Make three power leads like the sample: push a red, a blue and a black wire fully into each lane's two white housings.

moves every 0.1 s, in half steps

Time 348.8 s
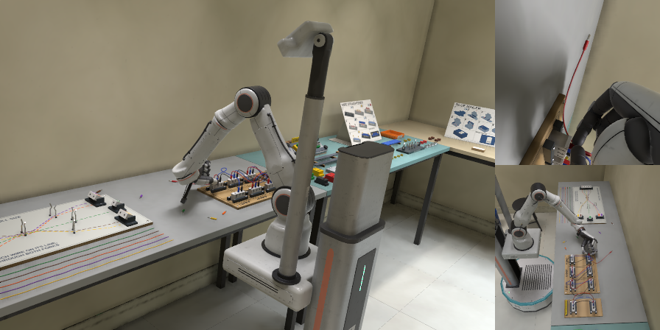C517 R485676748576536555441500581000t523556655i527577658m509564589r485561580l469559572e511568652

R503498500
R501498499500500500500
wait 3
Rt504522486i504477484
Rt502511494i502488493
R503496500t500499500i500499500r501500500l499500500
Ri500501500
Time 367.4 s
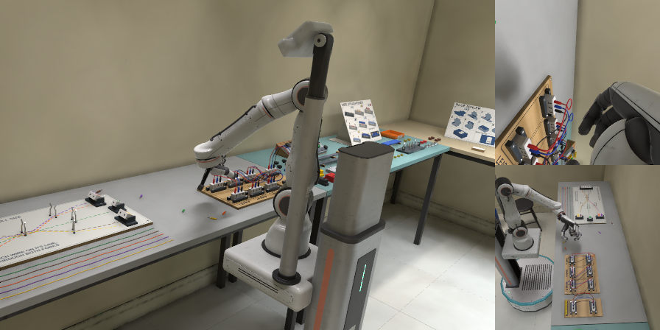C517 R495651709564550558433500574025t524534655i523599656m509562605r486557594l470555584e557553623

R480422446482488518500
R484436456484490516500
R490456470489494511500
R494476486494498506500
R499490496
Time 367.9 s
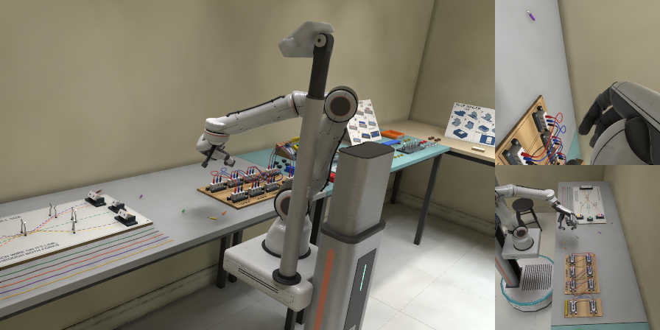C517 R491637699552564557427499568025t524534655i523599656m509562605r486557594l470555584e577556618

hold
hold
hold
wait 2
R499502501
hold
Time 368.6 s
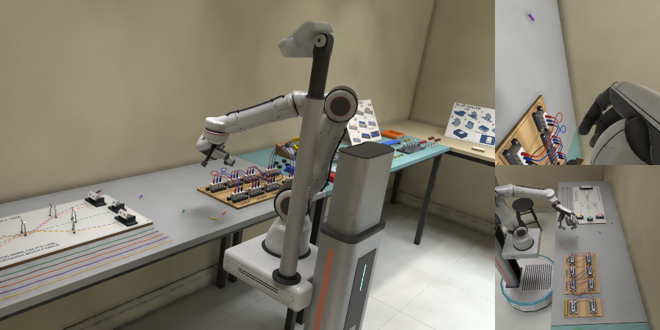C517 R491637699553564556427500568025t524534655i523599656m509562605r486557594l470555584e577556618

hold
hold
hold
hold
hold
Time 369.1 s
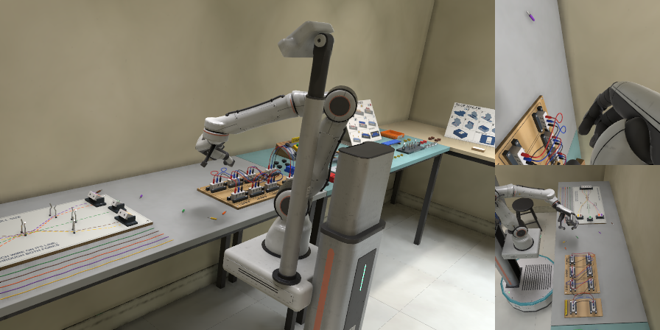C517 R491637699553564556427500568025t524534655i523599656m509562605r486557594l470555584e577556618

hold
hold
hold
hold
hold
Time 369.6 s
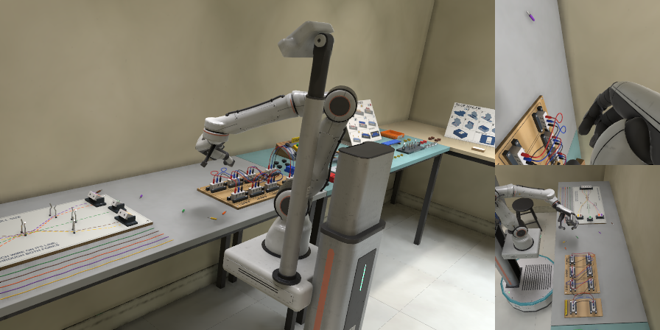C517 R491637699553564556427500568025t524534655i523599656m509562605r486557594l470555584e577556618

done
